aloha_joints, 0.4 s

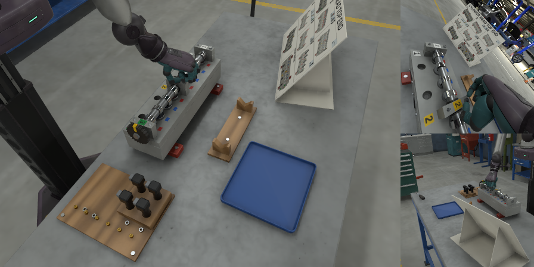R joints -17 55 0 104 -41 -21 21, 534 211 1005, 2 1 -100, 77 64 2, 5, tips 18 32 107, 18 61 108, 6 44 74, -10 40 66, -21 39 60. Torso joints 924. Base. Camera 909 -358 1568, -33 56 -76, 89 45 -5
[-0.303, 0.965, 0.001, 1.822, -0.722, -0.362, 0.372, 0.05, 0.018, 0.032, 0.107, 0.018, 0.061, 0.108, 0.006, 0.044, 0.074, -0.010, 0.040, 0.066, -0.021, 0.039, 0.060, 0.924, 0.000, 0.000, 0.000]

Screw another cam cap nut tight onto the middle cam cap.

[-0.066, 1.021, 0.195, 1.682, -1.703, -0.396, 0.780, 0.05, 0.018, 0.032, 0.107, 0.018, 0.061, 0.108, 0.006, 0.044, 0.074, -0.010, 0.040, 0.066, -0.021, 0.039, 0.060, 0.924, 0.000, 0.000, 0.000]
